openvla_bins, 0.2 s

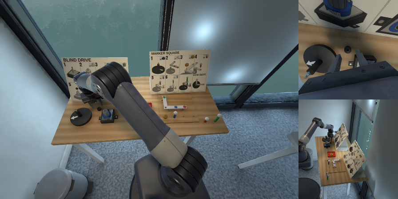R -340 35 810, -1 60 80, 90 -33 26, 46. Head -14 52. Camera 719, 0 -61 -79

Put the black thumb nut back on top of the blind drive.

127 131 132 128 128 128 107 128 128
